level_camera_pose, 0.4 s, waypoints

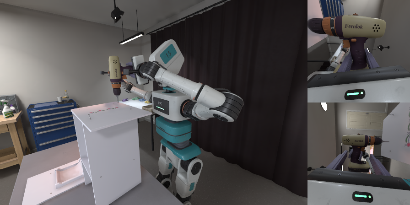R -206 -13 805, 46 2 -89, 9 99 7, 90. L -136 -29 753, -50 -7 86, -13 -98 -16, 47. Base. Camera 703, -1 22 98, 100 3 0
R448497451546502411509599507090 L466493438450493586487402484047 B500500500

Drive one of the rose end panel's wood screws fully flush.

R449496452546502411509599507090 L467492439450493586487402484037 B485500520
